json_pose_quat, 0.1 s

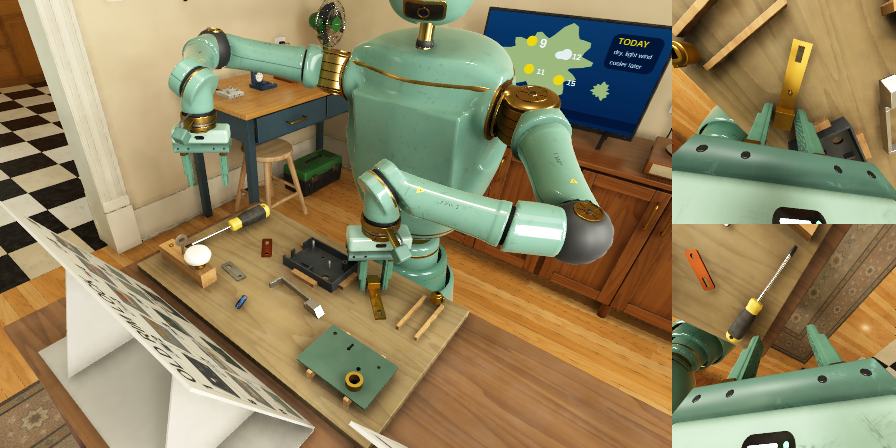R 484 -275 126, 1 0 -100, 70 -71 0, 62. L 425 135 27, 0 0 -100, 69 -72 0, 32. Base. Camera 938 426 551, -66 -50 -56, -62 78 4
{"right": {"position": [0.484, -0.275, 0.126], "rotation": [0.000, -0.926, -0.378, -0.003], "gripper": 0.062}, "left": {"position": [0.425, 0.135, 0.027], "rotation": [0.001, -0.927, -0.374, -0.002], "gripper": 0.032}, "base": [0.000, 0.000, 0.000]}

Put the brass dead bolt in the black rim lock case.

{"left": {"position": [0.425, 0.135, 0.025], "rotation": [0.001, -0.929, -0.370, -0.002], "gripper": 0.000}}
